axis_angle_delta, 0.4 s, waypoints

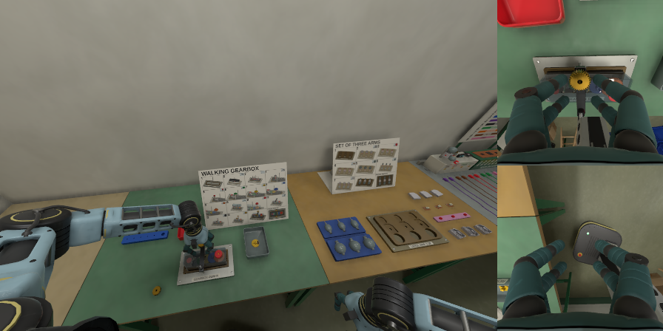R 261 -255 129, -1 0 -100, -95 -32 0, 41, tips 19 -29 131, 19 28 131, -19 28 131, -19 -29 131. L 380 261 93, -5 -1 -100, 31 -95 0, 34, tips 19 25 131, 19 -25 131, -19 -25 131, -19 25 131. Base. Camera 135 17 780, 74 15 -66, 20 -98 0

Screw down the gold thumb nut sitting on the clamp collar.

right position: 0.0 0.0 0.0; gripper: 4.1; index: 0.0 0.0 0.0; middle: 0.0 0.0 0.0; ring: 0.0 0.0 0.0
left position: 1.1 -1.2 0.0; rotation: 0.00 0.00 1.00 53.1; gripper: 1.0; thumb: 0.0 -0.9 0.0; index: 0.0 0.7 0.0; middle: 0.0 0.9 0.1; ring: 0.0 -0.9 0.0
base: 0.0 0.0 0.0
